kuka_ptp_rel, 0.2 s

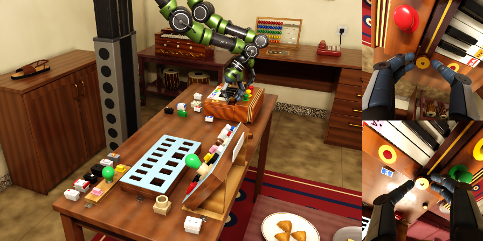R joints -21 33 39 -12 -110 -19, 546 -63 917, 1 1 -100, 77 64 1, 33, tips 0 -26 145, 12 25 146, -12 24 147. L joints -3 30 46 12 -113 19, 557 173 918, 1 0 -100, -97 -25 -1, 33, tips 0 26 145, 12 -24 147, -12 -24 146. Torso joints 832. Base. Camera 813 -1469 1511, -32 83 -45, 94 35 0

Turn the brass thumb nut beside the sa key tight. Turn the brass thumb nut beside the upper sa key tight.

R: PTP_REL {A1 -2.47, A2 -4.82, A3 8.12, A4 -11.88, A5 5.94, A6 -21.60}
L: PTP_REL {A1 2.59, A2 -4.73, A3 7.80, A4 11.76, A5 6.49, A6 21.56}
L: GRIP(33.3)
